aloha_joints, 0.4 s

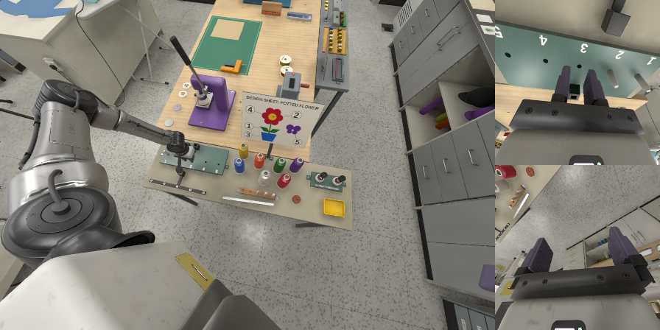R joints 132 71 -113 123 -69 98 -129, 384 -347 603, 0 0 -100, 0 -100 0, 94. L joints 56 75 -118 98 60 -34 70, 280 496 95, 0 0 -100, -47 88 0, 25. Torso joints 670. Base. Head 39 69. Camera 203 35 895, 28 23 -93, 63 -77 0
[0.986, 1.302, -2.063, 1.717, 1.052, -0.588, 1.228, 0.27, 2.308, 1.236, -1.966, 2.150, -1.209, 1.704, -2.251, 1.00, 0.670, 0.000, 0.000, 0.000, 0.685, 1.199]

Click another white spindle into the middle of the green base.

[0.969, 1.158, -2.001, 1.842, 0.881, -0.761, 1.535, 0.27, 2.310, 1.235, -1.964, 2.148, -1.207, 1.706, -2.252, 1.00, 0.669, 0.000, 0.000, 0.000, 0.684, 1.199]
